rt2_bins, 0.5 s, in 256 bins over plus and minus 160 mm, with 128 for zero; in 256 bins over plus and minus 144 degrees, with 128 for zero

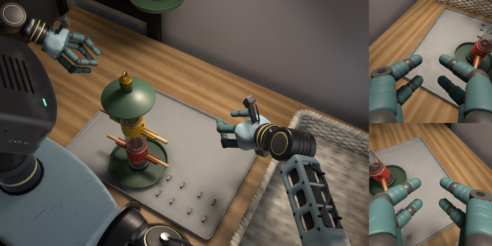R 470 -166 222, 33 72 -61, 91 -42 -1, 26, tips 18 -21 131, 19 21 131, -19 21 131, -19 -21 131. L 450 260 222, 39 -69 -61, -87 -50 0, 23, tips 19 20 131, 19 -19 131, -19 -19 131, -19 19 131. Base. Camera -49 -355 970, 50 31 -81, 54 -84 1

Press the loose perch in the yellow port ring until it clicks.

1 128 128 128 128 128 128 196 128 128 128 128 128 128 128 128 128 128 128 128 128 128 128 128 128 128 203 128 128 128 128 128 128 128 128 128 128 128 128 128 128 128
